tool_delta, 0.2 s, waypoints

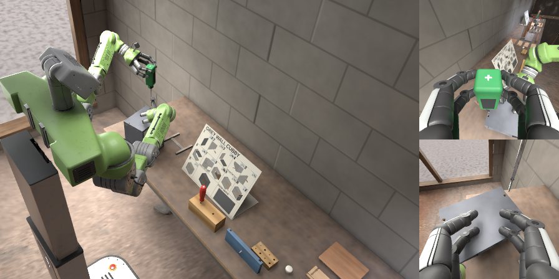R -214 1273 1543, -40 64 66, 85 0 52, 37, tips 18 -27 147, 18 26 147, -18 26 146, -18 -27 146. L -213 1051 1638, 83 47 -29, -34 2 -94, 35, tips 19 24 146, 18 -27 146, -18 -26 146, -18 25 146. Base. Camera 2340, 6 67 74, 100 -8 0

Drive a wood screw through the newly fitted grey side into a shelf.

R491500506500499500501t500500500i500500500m500503502r500500500 L495499499500500500485t499464481i499551468m499551467r499451470 B500500500
